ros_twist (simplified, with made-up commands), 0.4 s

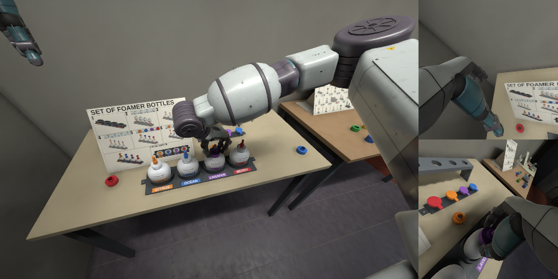R 606 -147 121, -1 0 -100, 28 -96 0, 44, tips 21 24 153, 34 88 154, 9 89 154. L 700 300 501, -2 0 -100, -85 -52 1, 119, tips 21 14 152, 30 -130 154, 6 -130 154. Base. Head -14 44. Camera 215 -21 581, 70 -18 -69, -25 -97 0

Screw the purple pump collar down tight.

right_twist: {linear: {x: -0.004, y: -0.002, z: 0.001}, angular: {x: 0.01, y: 0.00, z: 1.01}}
right_gripper: {position: 0.062}
right_thumb: {thumb_x: 0.001, thumb_y: -0.027, thumb_z: 0.001}
right_index: {index_x: 0.000, index_y: 0.028, index_z: 0.000}
right_middle: {middle_x: 0.000, middle_y: 0.028, middle_z: 0.001}
left_twist: {linear: {x: 0.000, y: 0.000, z: 0.000}, angular: {x: 0.00, y: 0.00, z: 0.00}}
left_gripper: {position: 0.119}
left_thumb: {thumb_x: 0.000, thumb_y: 0.000, thumb_z: 0.000}
left_index: {index_x: 0.000, index_y: 0.000, index_z: 0.000}
left_middle: {middle_x: 0.000, middle_y: 0.000, middle_z: 0.000}
cmd_vel: {linear: {x: 0.000, y: 0.000}, angular: {z: 0.000}}
head: {pan: 0.00, tilt: 0.00}
